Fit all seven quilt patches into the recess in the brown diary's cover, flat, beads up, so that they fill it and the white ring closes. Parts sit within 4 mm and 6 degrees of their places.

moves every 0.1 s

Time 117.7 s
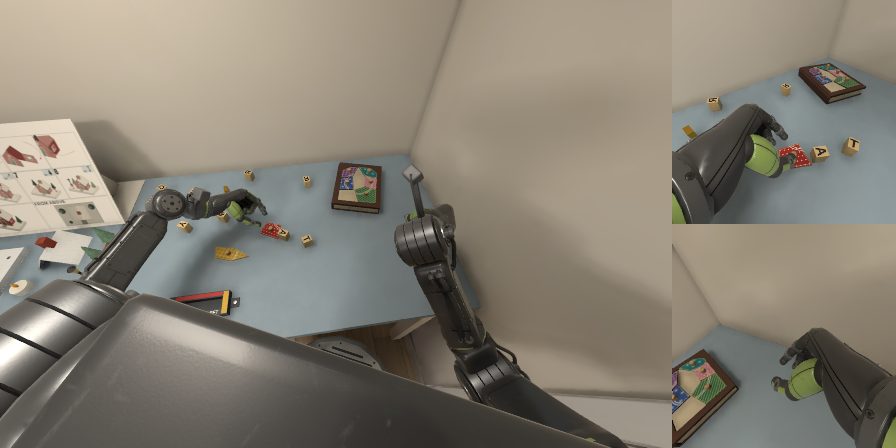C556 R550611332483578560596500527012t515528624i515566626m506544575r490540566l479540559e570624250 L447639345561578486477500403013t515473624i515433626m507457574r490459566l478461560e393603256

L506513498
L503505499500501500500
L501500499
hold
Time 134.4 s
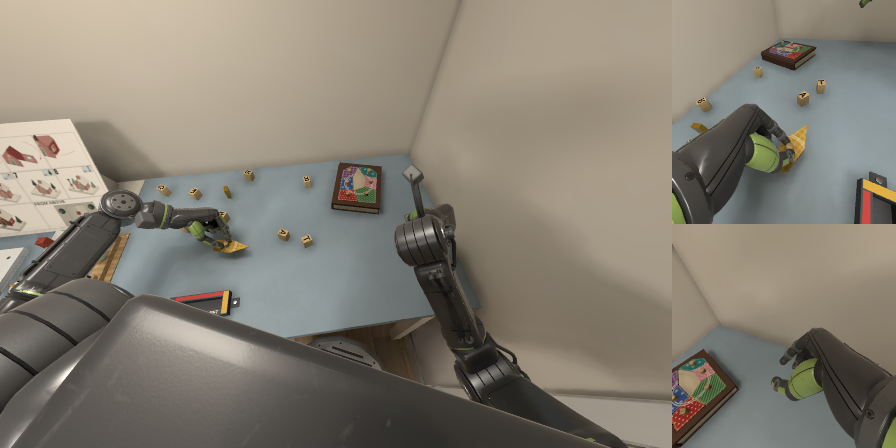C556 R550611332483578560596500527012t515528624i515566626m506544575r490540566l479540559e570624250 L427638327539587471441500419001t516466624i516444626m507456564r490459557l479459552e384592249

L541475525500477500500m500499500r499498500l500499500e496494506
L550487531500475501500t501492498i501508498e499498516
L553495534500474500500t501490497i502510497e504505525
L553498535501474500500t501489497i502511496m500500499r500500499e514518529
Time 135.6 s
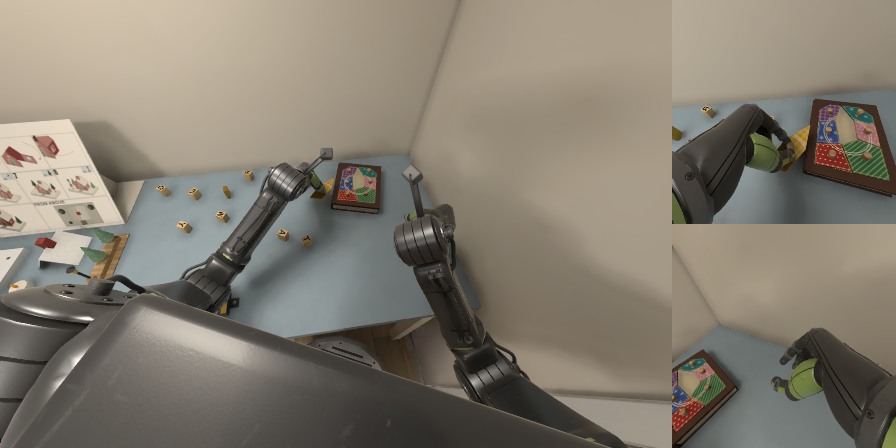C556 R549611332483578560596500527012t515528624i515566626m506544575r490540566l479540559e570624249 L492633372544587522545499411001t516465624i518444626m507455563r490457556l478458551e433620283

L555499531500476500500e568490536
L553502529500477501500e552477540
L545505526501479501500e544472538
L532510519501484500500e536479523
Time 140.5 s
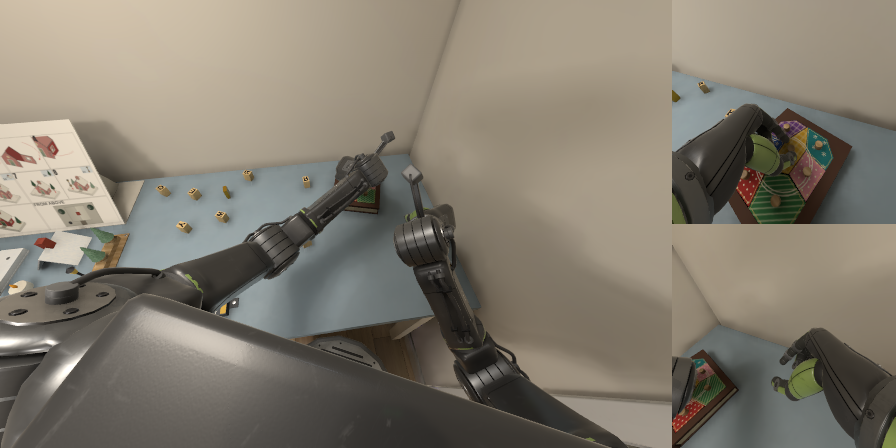C557 R549611331483578560596500527012t515528624i515566626m506544575r490540566l479540559e569624249 L517640390530588538578501437012t516473624i516436626m507455566r490458559l478459553e469608303

L489467494i499485500m500502505l500501502
L479461490r500500502l501502504e481501504
L470461486t499502500m499500505e475502504
L468466485m499500504r500500502l501501503
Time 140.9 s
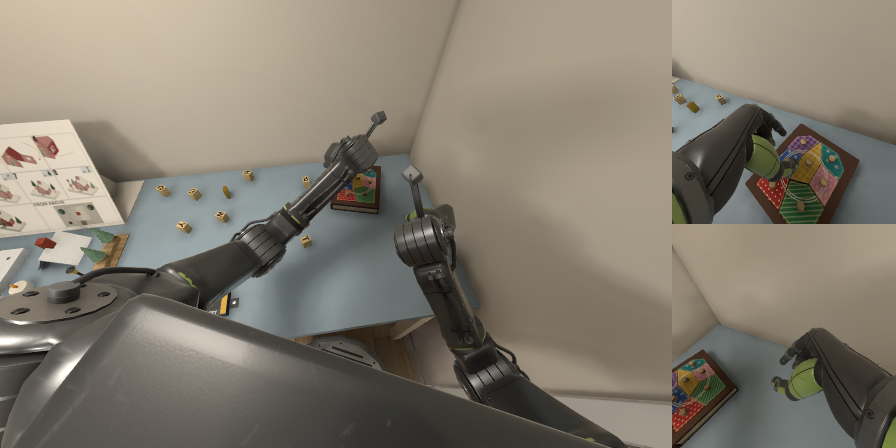C557 R549611331483578560596500527012t515528624i515566626m506544575r490540566l479540559e569624249 L508624385531587538578500437026t515482624i515424626m506456572r490458561l478461557e461608304

L471474487r500500502
L480483490m500500502r500500502l500500502
L488489494r500500502
L495495497r500500502
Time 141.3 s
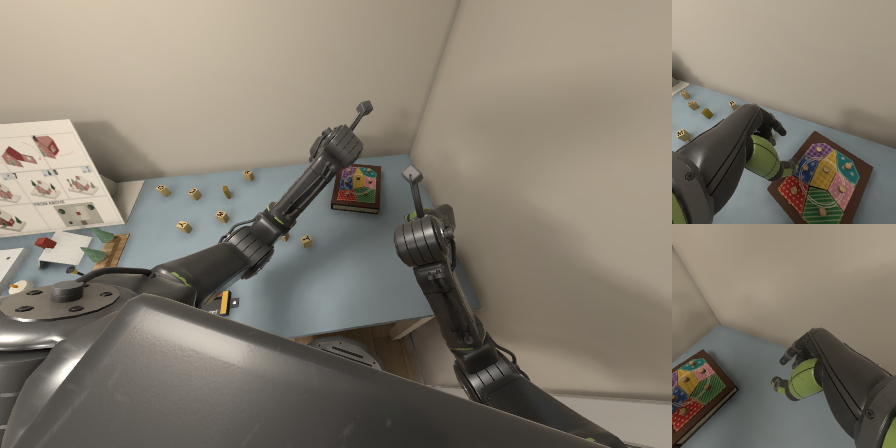C557 R549611331483578560596500527012t515528624i515566626m506544575r490540566l479540559e569624249 L501617382531587538578500437026t515482624i515424626m506457574r490458564l478461559e455610303

L498498498
Lr500501501
Lr500501501
hold
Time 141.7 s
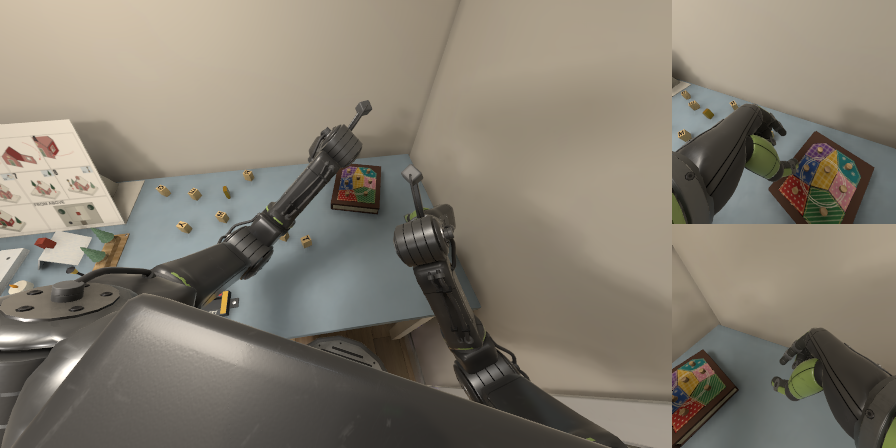C557 R549611331483578560596500527012t515528624i515566626m506544575r490540566l479540559e569624249 L500617382530587538578500437026t515482624i515424626m506456574r490459565l478461559e454610303

Lr500501501
hold
hold
hold
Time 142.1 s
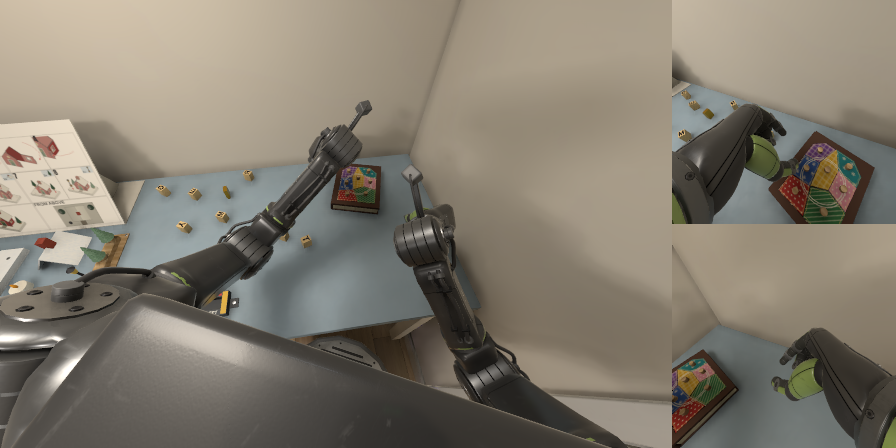C557 R549611331483578560596500527012t515528624i515566626m506544575r490540566l479540559e569624249 L500617382530587538578500437026t515482624i515424626m506456574r490460566l478461559e454610303

done
